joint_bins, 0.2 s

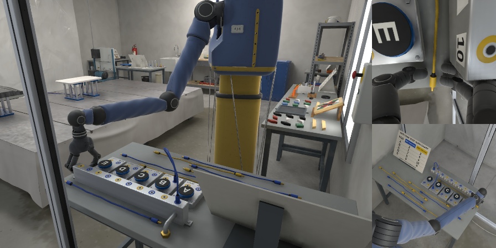R joints 24 17 36 67 -9 -96 -1, 729 -739 6, 0 1 -100, 87 -49 0, 24, tips 0 -24 158, 15 23 160, -15 23 160. Torso joints 925. Base. Camera 1641 -108 605, -93 -15 -34, -16 99 0

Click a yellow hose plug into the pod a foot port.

128 128 128 128 128 128 128 34 128 131 128 128 126 128 128 126 128 128 128 128 128
